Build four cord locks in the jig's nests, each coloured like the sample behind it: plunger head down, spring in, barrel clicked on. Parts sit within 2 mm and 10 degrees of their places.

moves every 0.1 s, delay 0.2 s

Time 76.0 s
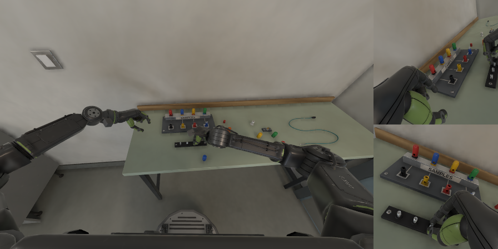C549 R509639341467595500499500600000t515535625i516554626m506543574r490540566l479539559e598591288 L445622354545589500442530424022t515479624i515427625m506456574r490460566l479461560e377574270

Rt500506498m500500497r500500497
Rm500500497r500500497l501500498
hold
R501494499m500500497r500501498l500501498
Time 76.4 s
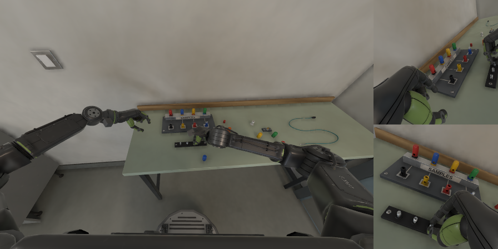C549 R510639341467595500499500600000t515536624i516554626m506543570r490540562l479539556e598591288 L445622354545589500442530424022t515479624i515427625m506456574r490460566l479461560e377574270

R501486500
R501476508500498500500e501485508
R501467520500495500500e500478513
R503468534500493500500e496476516
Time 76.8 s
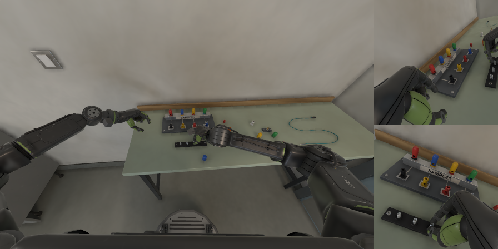C549 R509635341468595500499500600000t515536624i516554626m507544567r490541560l479540554e598588289 L445622354545589500442530424022t515479624i515427625m506456574r490460566l479461560e377574270

R503479545500492500500e492480516
R503491549500492501500e486485516
R504500547500492501500
R504506535501494500500
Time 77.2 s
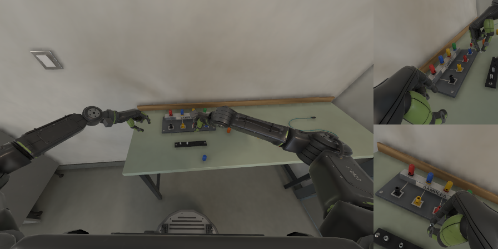C549 R510624357468595496488500599000t515536624i516554626m507544567r490541560l479540554e595580296 L445623354545589500442530424022t515479624i515427625m506456574r490460566l479461560e377574270

R502511517
R501511503
R501506498
hold
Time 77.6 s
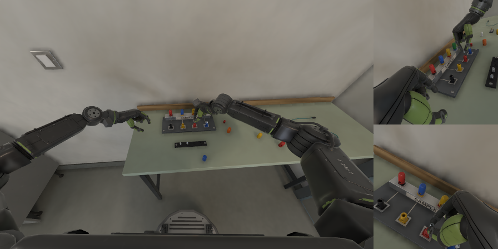C549 R511628370468595494481500598000t515536624i516554626m507544567r490541560l479540554e590580298 L445623354545589500442530424022t515479624i515427625m506456574r490460566l479461560e377574269

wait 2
R501499499
R501499499
R502502499
R502505499
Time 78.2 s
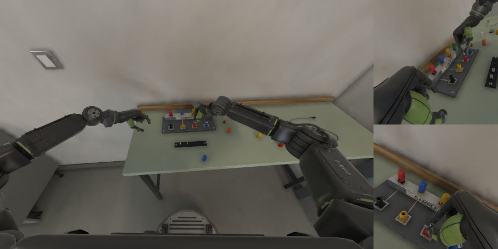C549 R511629370468595495482499598000t515536624i516554626m507544567r490541560l479540554e590580298 L445623354545589500442530424022t515479624i515427625m506456574r490460566l479461560e377574270

R502506499
R501504499t502506498m500501499r500501499
R501502499
hold
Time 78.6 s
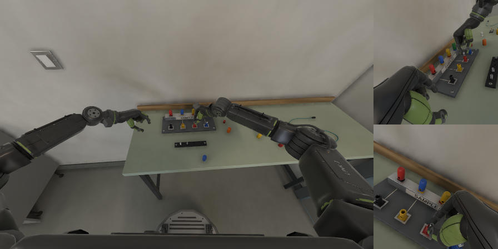C549 R511631370468595495482499598000t515536624i516554626m507544567r490541560l479540554e590581298 L445623354545589500442530424022t515479624i515427625m506456574r490460566l479461560e377574270

hold
hold
R501499499t500503499i500497499
Rt499500500i500499500
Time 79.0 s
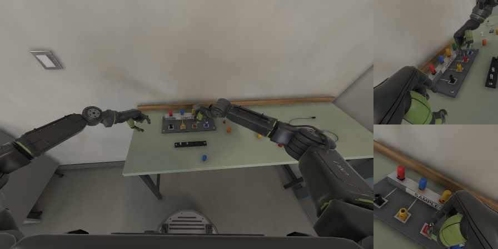C549 R511632370468595495482499598000t516536624i516554626m507545566r490541559l479540554e590582298 L445623354545589500442530424022t515479624i515427625m506456574r490460566l479461560e377574270

R501500499t500498500i500502500
Rt500496500i500504500
Rt500492500i499510499m500500502r500500502l500500501
R501497499t500494500m500499505r500498503l500500503
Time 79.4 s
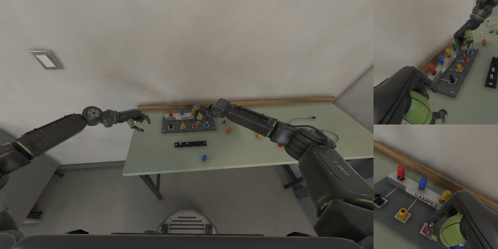C549 R511632370468595495482499598001t516534624i516556626m507545566r490541559l479540554e590582298 L445623354545589500442530424022t515479624i515427625m506456574r490460566l479461560e377574270

R503491499t500498500i499505500r500498503
R504484496m500499505r500499503l500500503
R500483481500501500500m500500502
R494486464499503501500m500500502r500500502
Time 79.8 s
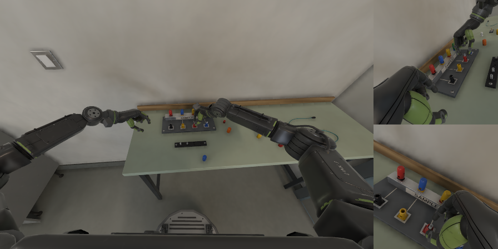C549 R512630370468595495482499598011t516529624i515565625m507543571r490540562l478540557e591580298 L445623354545589500442530424022t515479624i515427625m506456574r490460566l479461560e377574270

R489493453499504501500m500500502r500500502l500500501e511503492
R486498450500504500500
R486504453500504500500
R488508460499503501500r500501501l501499501
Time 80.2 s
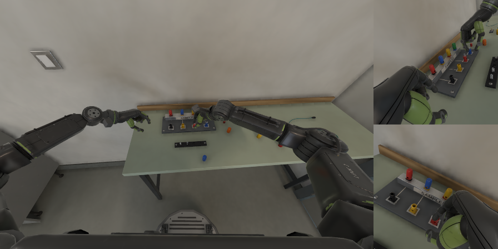C549 R508625354467594496486499599010t516529624i515564626m507543574r490540565l478540558e596582294 L445622354545589500442530424022t515479624i515427625m506456574r490460566l479461560e377574270

R491511476499502501500
R494512490
R497507497
hold
